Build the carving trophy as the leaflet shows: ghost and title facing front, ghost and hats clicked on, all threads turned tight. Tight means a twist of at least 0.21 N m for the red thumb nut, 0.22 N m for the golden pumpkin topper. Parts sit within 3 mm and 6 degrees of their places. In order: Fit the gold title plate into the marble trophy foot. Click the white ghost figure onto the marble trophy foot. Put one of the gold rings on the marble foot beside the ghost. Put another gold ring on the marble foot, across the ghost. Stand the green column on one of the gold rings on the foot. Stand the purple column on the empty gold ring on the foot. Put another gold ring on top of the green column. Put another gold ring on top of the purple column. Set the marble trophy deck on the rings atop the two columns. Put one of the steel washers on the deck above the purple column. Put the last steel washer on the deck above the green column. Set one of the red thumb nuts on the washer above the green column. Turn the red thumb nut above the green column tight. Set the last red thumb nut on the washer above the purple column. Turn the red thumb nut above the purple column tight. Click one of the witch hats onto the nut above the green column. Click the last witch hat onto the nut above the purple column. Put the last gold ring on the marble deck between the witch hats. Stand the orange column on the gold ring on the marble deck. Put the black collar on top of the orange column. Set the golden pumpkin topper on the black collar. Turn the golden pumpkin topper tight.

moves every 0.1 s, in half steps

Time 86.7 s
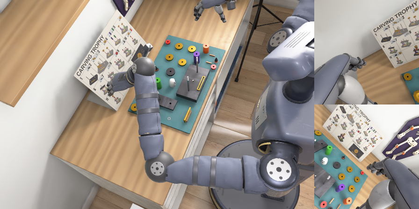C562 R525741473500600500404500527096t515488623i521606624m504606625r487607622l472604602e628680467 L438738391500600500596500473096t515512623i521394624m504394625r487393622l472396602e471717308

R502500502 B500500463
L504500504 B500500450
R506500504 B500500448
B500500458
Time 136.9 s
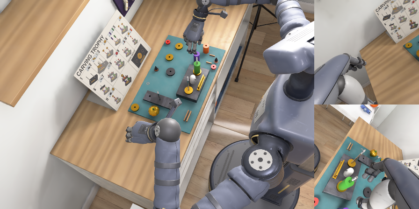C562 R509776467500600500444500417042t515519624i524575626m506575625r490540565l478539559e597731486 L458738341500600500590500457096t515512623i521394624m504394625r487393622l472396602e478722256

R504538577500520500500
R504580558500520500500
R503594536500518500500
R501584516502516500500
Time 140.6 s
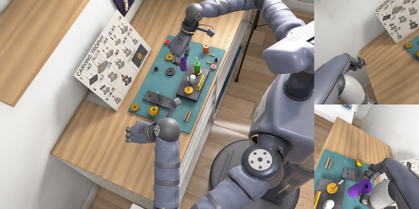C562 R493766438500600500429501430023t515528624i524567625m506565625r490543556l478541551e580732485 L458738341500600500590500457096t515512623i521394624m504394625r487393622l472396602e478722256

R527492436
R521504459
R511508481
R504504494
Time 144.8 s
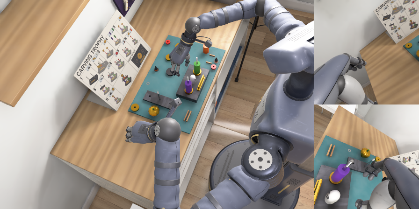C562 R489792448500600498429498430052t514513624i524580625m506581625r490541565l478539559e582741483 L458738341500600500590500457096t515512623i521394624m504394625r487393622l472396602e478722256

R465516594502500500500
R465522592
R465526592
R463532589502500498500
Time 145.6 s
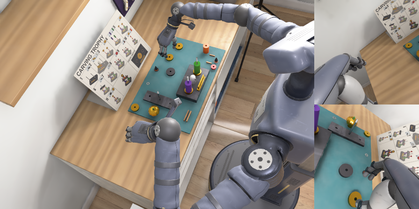C562 R474806485500600498429499430052t514513624i524580625m506581625r490541566l478539559e560745474 L458738341500600500590500457096t515512623i521394624m504394625r487393622l472396602e478722256

R492542525
R497526510
hold
hold
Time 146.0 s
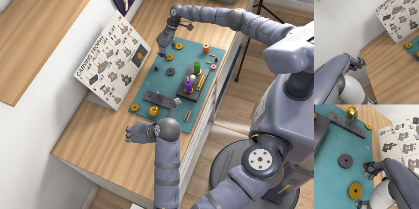C562 R473812488500600500429500429052t514513624i524580625m506581625r490541566l478539559e554746471 L458738341500600500590500457096t515512623i521394624m504394625r487393622l472396602e478722256

hold
R500524500
R500544500
R500550500
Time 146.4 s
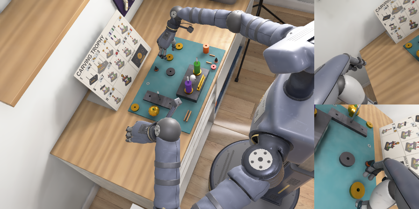C562 R473816488500600500429500430052t514513624i524580625m506581625r490541566l478539559e552747469 L458738341500600500590500457096t515512623i521394624m504394625r487393622l472396602e478722256

R500540500t501504500i500496500m500496500
R500526500t501510500i500490500m500489500
R502514500t501506500i499498500m500498500r500500499
R500506500t500502500i500498500m500498500r500499500
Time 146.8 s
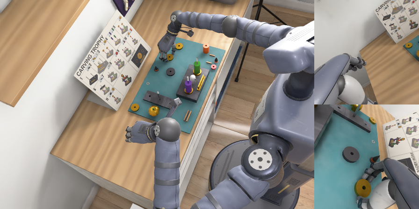C562 R473822488500600500429500430038t515520624i524573625m506573625r490541566l478539559e548748465 L458738341500600500590500457096t515512623i521394624m504394625r487393622l472396602e478722256

Rt500503500i500497500m500496500
R500502500m500496500
Rm500496500
Rt500505499r500501499
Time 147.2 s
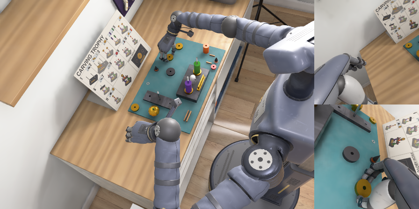C562 R473823488500600500429500430037t516520624i524572625m506572625r490540566l478539559e547748465 L458738341500600500590500457096t515512623i521394624m504394625r487393622l472396602e478722256

Rt500514497i499494499m500495498r500500497l501500498
R502498502t501521495i498490498m500491497
R502474500r500500497l501500497
R504444496t501520495i499488497m500489496r500500497e553488544
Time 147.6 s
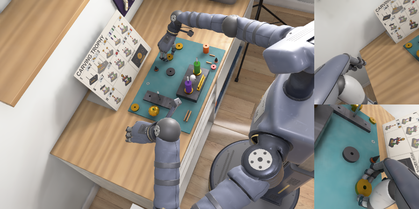C562 R473821488500600500429500430033t515524624i524571625m506572625r490540563l479540557e549748466 L458738341500600500590500457096t515512623i521394624m504394625r487393622l472396602e478722256

R515420487r500500497l500500498e574478558
R528406476m500489497r500500497l500500498
R541404465t501518496i498491498m499491498r500500497l500500498
R550412454t502520495i498490498m499490497l500501498
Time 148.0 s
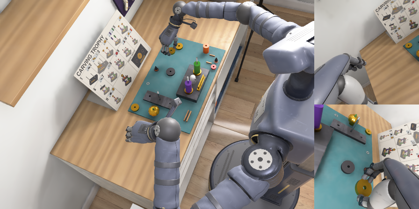C562 R479802484500600501429501430033t515523624i524571625m506571625r490540560l479540555e567743478 L458738341500600500590500457096t515512623i521394624m504394625r487393622l472396602e478722256

R558420444t502519495i498491498r500501497l500501498
R563424441t502518495m500491497l500501498
R567432437t501517496i499491498l500501498
R569440435t501516496r499501499e577462518
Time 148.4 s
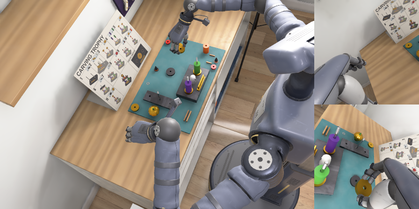C562 R492787472500600501429501430033t516523624i524571625m506571625r490541557l478541552e585737485 L458738341500600500590500457096t515512623i521394624m504394625r487393622l472396602e478722256

R571450433i499492498l500501499
R571462435m500492498r500501499
R556482448
R537500465
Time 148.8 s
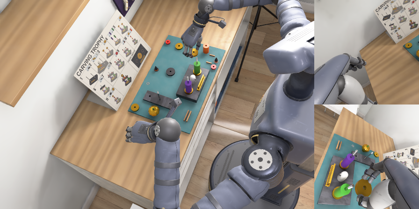C562 R506779459500600501429501430033t516523624i524571625m506571625r490542556l478542551e600730486 L458738341500600500590500457096t515512623i521394624m504394625r487393622l472396602e478722256

R517506483t500514497i499493499m500493498r499502499
R504504494t500511498i499494499m500494498
hold
Rt500511498
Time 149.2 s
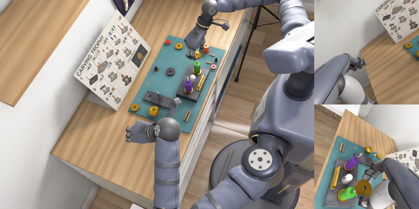C562 R509780456500600500429500430033t515523624i524571625m506571625r490543556l478542551e602730486 L458738341500600500590500457096t515512623i521394624m504394625r487393622l472396602e478722256

R500500500
R500508498
R500516498
R500514498
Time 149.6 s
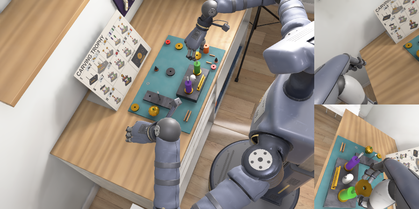C562 R509781456500600500429500430033t515522624i524571625m506571625r489543556l478542551e601730486 L458738341500600500590500457096t515512623i521394624m504394625r487393622l472396602e478722256

hold
hold
hold
R500506500498500500500
R500516502496500498500
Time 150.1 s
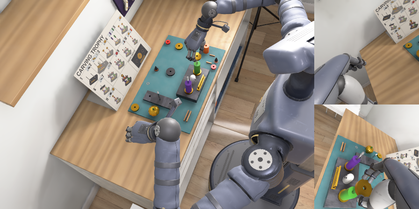C562 R509782456500600500429500430033t515522624i524571625m506571625r489543556l478542551e601730486 L458738341500600500590500457096t515512623i521394624m504394625r487393622l472396602e478722256

R500540502
R500560500
R500556498
R502538500
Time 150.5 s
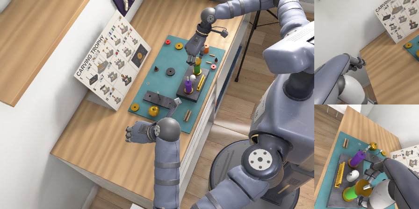C562 R509792456502600498429500430033t515522624i524571625m506571625r489543556l478542551e600734485 L458738341500600500590500457096t515512623i521394624m504394625r487393622l472396602e478722256

R502518500
hold
hold
R500500500t500509498i500496499m500496499
R500502500t500503500i500499500m500499500
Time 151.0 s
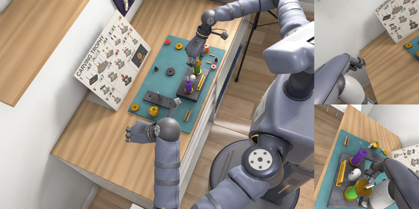C562 R509795456501600498429500430034t515522624i524571625m506571625r489543556l478542551e601735485 L458738341500600500590500457096t515512623i521394624m504394625r487393622l472396602e478722256

Rt500499500i500501500m500501500
Rt500498500i500502500m500502500
Rt500497500i500503500m500503500
Rt500496500i500504500m500504500
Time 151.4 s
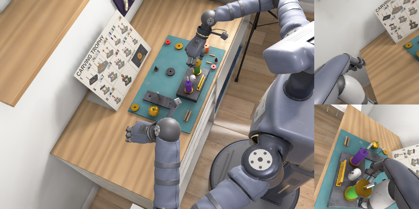C562 R509795456501600498429500430039t515519624i524574625m506574625r489543556l478542551e600735485 L458738341500600500590500457096t515512623i521394624m504394625r487393622l472396602e478722256

Rt500494500i500506500m500506500r500498504l501498503
Rl500499503
Rr500498507l501498505
Rr500500504l500499503
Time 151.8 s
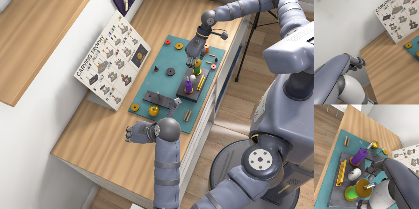C562 R509795456501600498429500430050t515514624i524579625m506579625r490541561l478540555e600735485 L458738341500600500590500457096t515512623i521394624m504394625r487393622l472396602e478722256

Rr500500503l500500502
Rr500500502l500500502
R500492502t500499500i500501500m500501500r500500502
R497468508r500500502
R490452523500502500500r500500502l501500501
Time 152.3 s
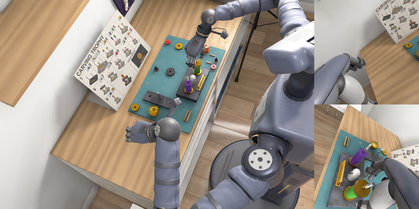C562 R509792457501600498429500430051t515514624i524579625m506580625r490541564l478540558e601734485 L458738341500600500590500457096t515512623i521394624m504394625r487393622l472396602e478722256

R476460554500506502500l501500501
R464482583500508500500e472498502
R456502599500508500500r500499501l500500501e458504501
R456518601502508500500l500499501
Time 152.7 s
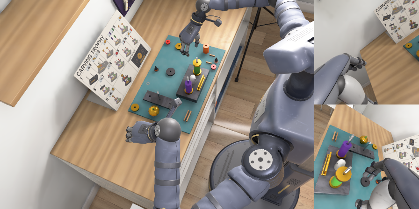C562 R502787472501600498426499433051t515513624i524580625m506580625r490541566l479540559e595733486 L458738341500600500590500457096t515512623i521394624m504394625r487393622l472396602e478722256

R459530595502508500500
R459538591502508502500
R461546589502508502500
R463556585504508500500
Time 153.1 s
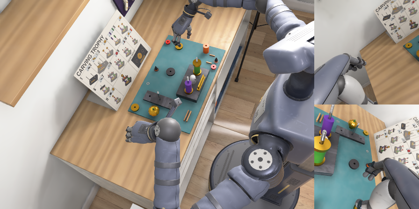C562 R493795492500600498422499438051t515513624i524580625m506580625r490540566l478539560e583739484 L458738341500600500590500457096t515512623i521394624m504394625r487393622l472396602e478722256

R466566576504508500500
R473570558502508500500
R483560535502506500500
R493542515504504500500
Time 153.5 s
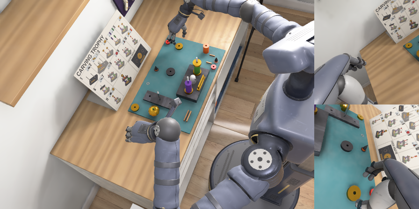C562 R487809505500600499419499442051t515513624i524580625m506580625r490540566l478539560e567744478 L458738341500600500590500457096t515512623i521394624m504394625r487393622l472396602e478722256

R500520504
R502506500
hold
hold
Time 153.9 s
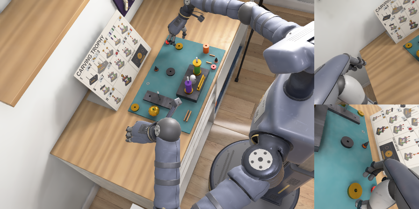C562 R487811506500600500418500443051t515513624i524580625m506580625r490540566l478539560e566745477 L458738341500600500590500457096t515512623i521394624m504394625r487393622l472396602e478722256

R498524500
R498546500
R500550500
R500540500t500504500i500496500m500496500
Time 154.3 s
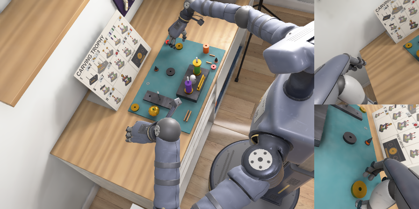C562 R487819506500600500418500443051t515513624i524580625m506580625r490540566l478539560e562747474 L458738341500600500590500457096t515512623i521394624m504394625r487393622l472396602e478722256

R500526500t500510500i500495500m500490500
R500514500t500505500i500495500m500495500
Rt500504500i500495500m500495500
R500502500t500504500i500495500m500497500
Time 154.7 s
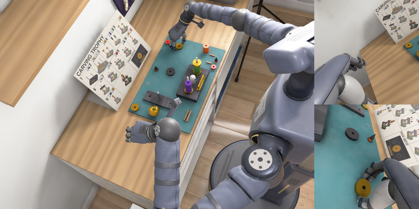C562 R487823506500600500418500443039t515520624i524574625m506573625r490540566l478539560e559748472 L458738341500600500590500457096t515512623i521394624m504394625r487393622l472396602e478722256

Ri500496500
Rt500505499m500498499
Rt501513497i499495499m500494498r500500497l501501498
Rt502521495i499491498m500491497
